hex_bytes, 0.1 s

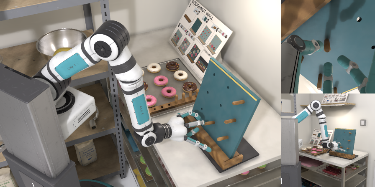R 203 1010 947, 86 26 43, 23 -97 12, 34, tips 0 -26 146, 111 -36 130, 15 21 147, -13 18 146, -109 -36 133. Base. Camera 1146, -2 66 75, 100 3 0

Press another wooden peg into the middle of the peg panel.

88B8077F28CF7DE7DAC22800800800800800800800800800800800800800800800800800800
